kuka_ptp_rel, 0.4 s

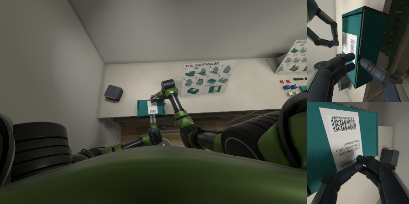R joints -14 4 84 3 -89 -77, 466 -21 106, -4 68 -73, 1 74 68, 0, tips 0 1 143, 12 5 146, -12 5 147. L joints -70 -17 97 -20 -75 77, 324 -9 95, 86 4 -51, -51 -1 -86, 10, tips 0 14 145, 12 -14 146, -12 -12 147. Torso joints 797. Base. Camera 91 -2 978, 39 -2 -92, -6 -100 0

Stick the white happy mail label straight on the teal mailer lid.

R: PTP_REL {A1 -0.24, A2 -1.26, A3 1.75, A4 0.28, A5 -0.29, A6 0.83}
R: SET_thumb({thumb_x 0.0, thumb_y -1.9, thumb_z 1.1})
R: SET_index({index_x 0.0, index_y -0.3, index_z 0.7})
R: SET_middle({middle_x 0.0, middle_y 0.1, middle_z 0.0})
L: PTP_REL {A1 2.55, A2 2.81, A3 -9.37, A4 -0.68, A5 7.01, A6 -0.01}
L: GRIP(4.9)
L: SET_thumb({thumb_x 0.0, thumb_y -0.1, thumb_z 0.0})
L: SET_index({index_x 0.0, index_y 1.2, index_z 0.0})
L: SET_middle({middle_x 0.0, middle_y 0.4, middle_z 0.0})
